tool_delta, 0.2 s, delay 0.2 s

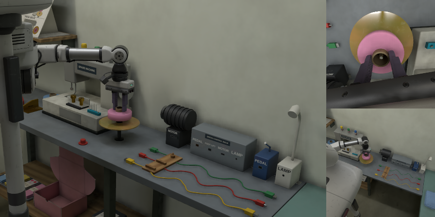R -151 565 1618, 1 100 -1, -87 2 48, 35. Base. Camera 708, 2 33 94, 100 -5 0

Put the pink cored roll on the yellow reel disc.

R500500518500500500496
